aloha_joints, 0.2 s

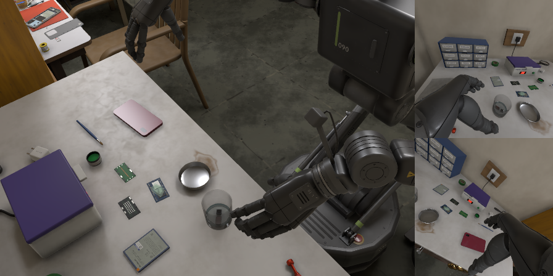R joints 110 44 -67 94 -106 98 -135, 540 -222 251, 0 0 -100, 100 0 0, 96, tips 15 -12 123, 21 106 124, 4 106 125, -13 107 122, -28 104 102. L joints 106 58 -91 100 83 -44 72, 593 188 149, 14 -65 -75, -98 -18 -2, 90, tips 15 6 124, 21 -100 126, 4 -100 125, -12 -100 122, -28 -99 105. Torso joints 236. Camera 851 494 784, -33 -58 -75, -81 58 -9
[1.846, 1.020, -1.590, 1.745, 1.448, -0.763, 1.248, 0.94, 0.015, 0.006, 0.124, 0.021, -0.100, 0.126, 0.004, -0.100, 0.125, -0.012, -0.100, 0.122, -0.028, -0.099, 0.105, 1.918, 0.766, -1.162, 1.632, -1.844, 1.713, -2.351, 1.00, 0.015, -0.012, 0.123, 0.021, 0.106, 0.124, 0.004, 0.106, 0.125, -0.013, 0.107, 0.122, -0.028, 0.104, 0.102, 0.236]

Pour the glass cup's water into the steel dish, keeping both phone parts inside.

[1.729, 1.025, -1.580, 1.737, 1.388, -0.571, 1.362, 0.94, 0.015, 0.006, 0.125, 0.021, -0.100, 0.126, 0.004, -0.100, 0.125, -0.012, -0.100, 0.122, -0.028, -0.099, 0.104, 1.918, 0.766, -1.162, 1.632, -1.844, 1.713, -2.351, 1.00, 0.015, -0.012, 0.123, 0.021, 0.106, 0.124, 0.004, 0.106, 0.125, -0.013, 0.107, 0.122, -0.028, 0.104, 0.102, 0.236]
